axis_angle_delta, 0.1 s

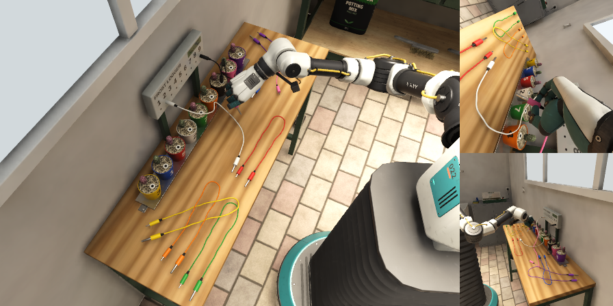R 519 -401 159, 52 -18 -84, 51 85 13, 1, tips 19 35 106, 18 58 108, 7 45 62, -10 43 56, -22 42 51. Base. Camera 468 318 1064, 4 -50 -86, -100 -7 -1

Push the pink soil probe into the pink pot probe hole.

position: 3.8 2.8 0.9; rotation: -0.61 -0.75 0.25 14.2; gripper: 0.0; thumb: 0.1 1.4 -0.8; index: 0.3 -1.4 -1.0; middle: 0.0 0.0 0.0; ring: 0.0 0.1 -0.1; little: 0.0 0.0 0.0
base: 0.0 0.0 0.0
